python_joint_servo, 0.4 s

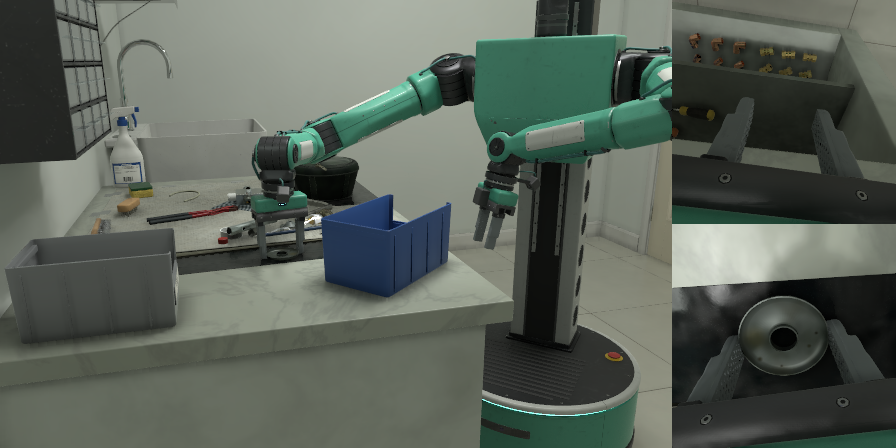R joints 58 44 -54 75 65 -96 -31, 682 -386 734, 0 0 -100, 81 -58 0, 71. L joints 86 16 -110 123 -117 69 -113, 391 -37 726, 15 -16 -97, 74 68 0, 51. Torso joints 504. Camera 1622 358 1128, -81 -52 -27, -53 84 -2
right.servo_j([1.019, 0.760, -0.946, 1.312, 1.134, -1.670, -0.546])
right.gripper.move(0.071)
left.servo_j([1.505, 0.272, -1.911, 2.147, -2.046, 1.213, -1.980])
left.gripper.move(0.051)
torso.move(0.504)

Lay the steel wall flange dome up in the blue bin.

right.servo_j([1.101, 0.763, -0.958, 1.382, 1.186, -1.759, -0.562])
right.gripper.move(0.063)
left.servo_j([1.504, 0.272, -1.912, 2.147, -2.047, 1.212, -1.980])
